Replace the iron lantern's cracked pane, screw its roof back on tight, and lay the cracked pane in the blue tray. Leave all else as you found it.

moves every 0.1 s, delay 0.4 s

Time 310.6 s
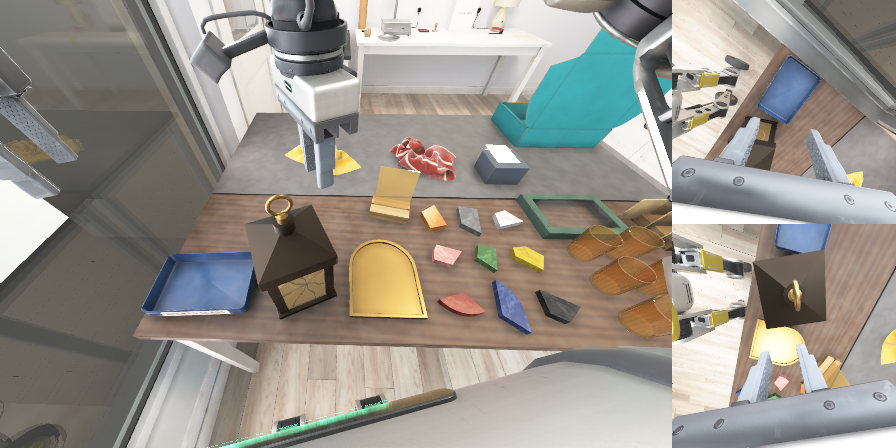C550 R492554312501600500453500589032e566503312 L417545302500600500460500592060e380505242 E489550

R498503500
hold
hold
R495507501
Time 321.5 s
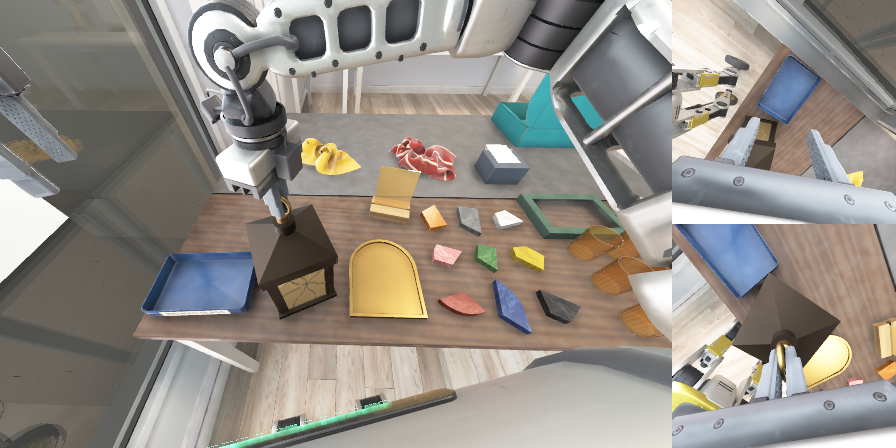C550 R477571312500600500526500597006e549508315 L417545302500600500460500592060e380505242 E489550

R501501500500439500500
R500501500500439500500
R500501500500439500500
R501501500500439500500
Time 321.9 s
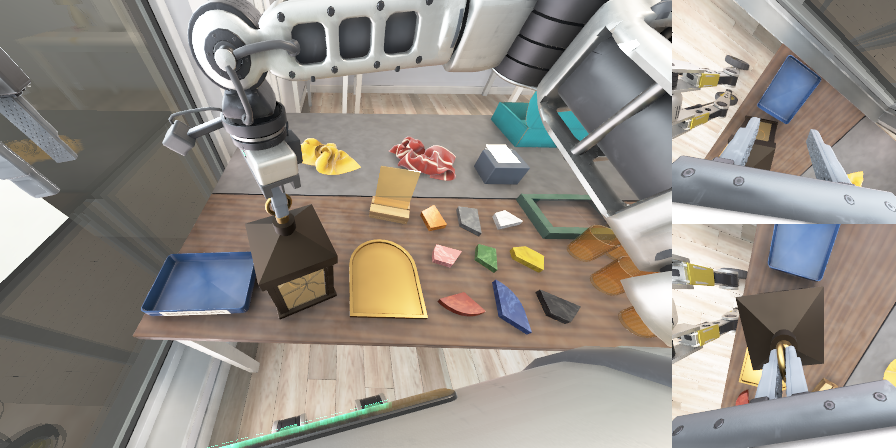C550 R477571312500600500440500580006e549512316 L417545302500600500460500592060e380505242 E489550

R501501500500439500500
R501501500500447500540
R501501500500489500540e500499500
R501501500500534500540
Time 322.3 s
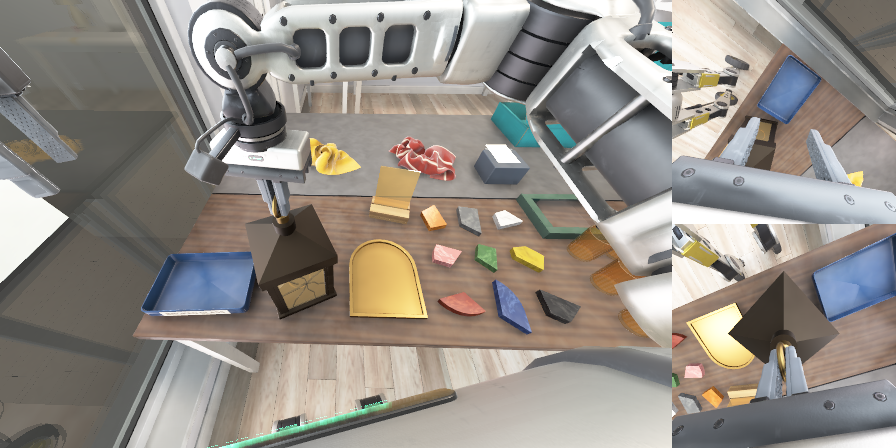C550 R477571312500600500400500503006e549516317 L417545302500600500460500592060e380505242 E489550

R501501500500556500540
R501501500500561500540
R501501500500562500540
R500501500500562500534e501491498
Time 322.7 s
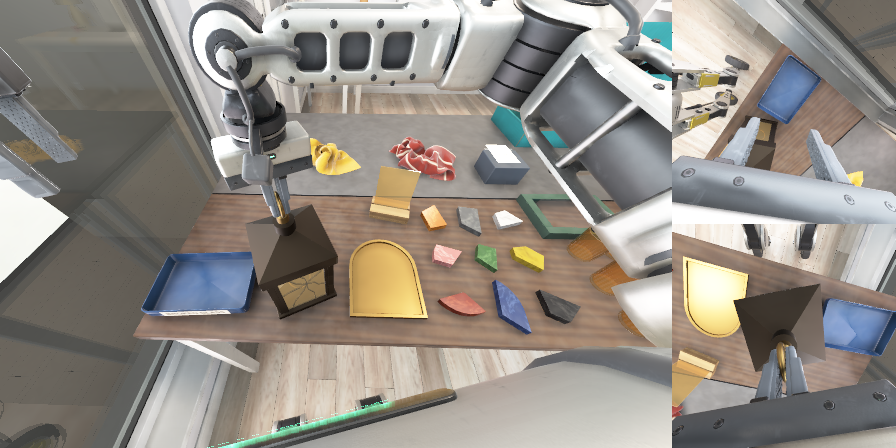C550 R477571312500600500411500455006e549518317 L417545302500600500460500592060e380505242 E489550

R499500500500561500500
R499499500500561500500
R500500500501561500500
R500500500500561500500e500489497
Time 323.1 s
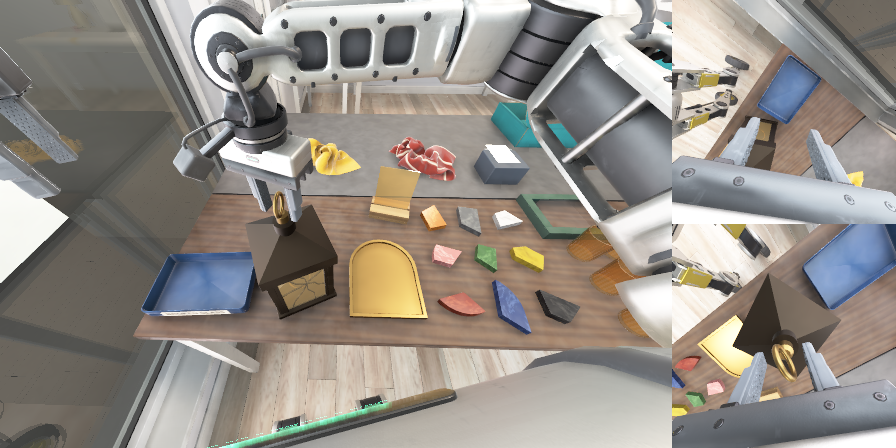C550 R478572312500600500413500549047e550516317 L417545302500600500460500592060e380505242 E489550

R500500500500561500500
R500500500500561500472
R500500500500560500500
R500500500500552500460
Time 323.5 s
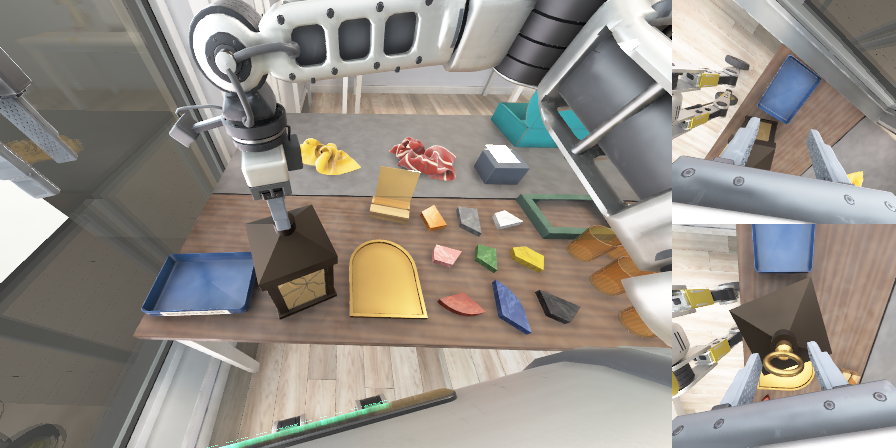C550 R478572312500600500484500599058e549512316 L417545302500600500460500592060e380505242 E489550

R500500502501511500490
R500501501500466500495e500504501
R500501500500444500479
R500500500500440500500
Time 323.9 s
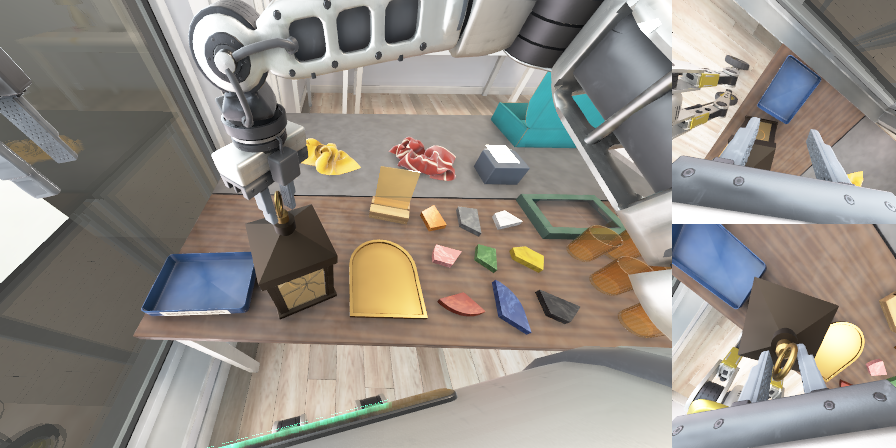C550 R478571312500600500566500575018e549508315 L417545302500600500460500592060e380505243 E489550

R500501500500439500500
R500501500500438500500
R500501500500438500500
R500501500500439500500
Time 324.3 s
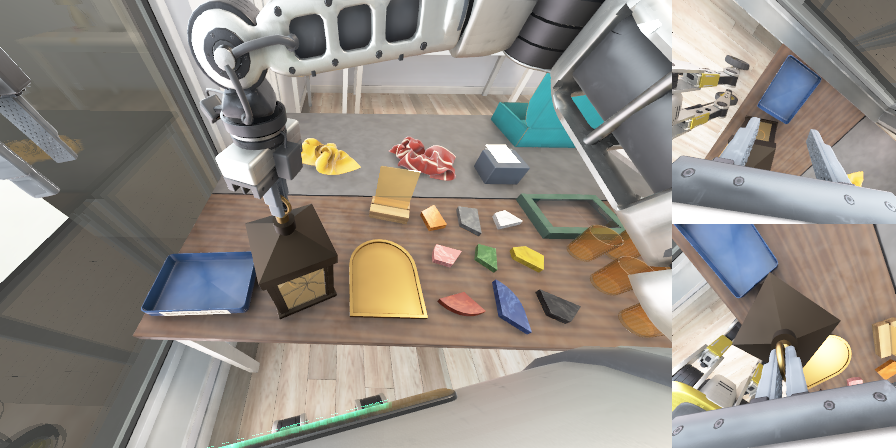C550 R477571312500600500526500597006e549508315 L417545302500600500460500592060e380505243 E489550

R500501500500439500500e501507502
R500501500500438500500
R500501500500438500500
R500501499500439500500
